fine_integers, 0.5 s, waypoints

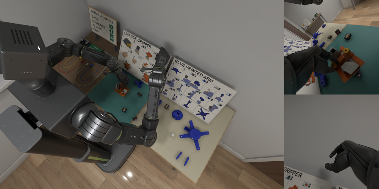R 583 -146 391, 63 56 -54, 68 -7 73, 11, tips 13 23 104, 13 56 105, 6 36 62, -9 33 56, -18 34 49. L 407 27 76, 1 -1 -100, 15 99 -1, 0, tips 4 -32 104, 22 -48 106, 5 -37 62, -9 -35 56, -18 -34 50. Base. Camera 80 -445 1049, 32 29 -90, 61 -79 -4
58322,-14558,39147,16732,20305,14257,1094,1267,2259,10424,1297,5612,10516,564,3614,6181,-862,3343,5568,-1850,3386,4886,40699,2696,7636,2392,31218,-146,0,364,-3152,10443,2216,-4804,10587,514,-3675,6204,-852,-3457,5599,-1810,-3390,5036,0,0,0

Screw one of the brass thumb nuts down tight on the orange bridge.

58351,-14570,39136,16713,20296,14260,1060,1286,2273,10425,1288,5559,10515,480,3614,6133,-869,3411,5487,-1835,3387,4890,40706,2681,7628,2401,31219,-145,1154,1079,-2230,10457,1517,-5726,10585,507,-3680,6129,-857,-3457,5520,-1790,-3392,5044,0,-2,-2
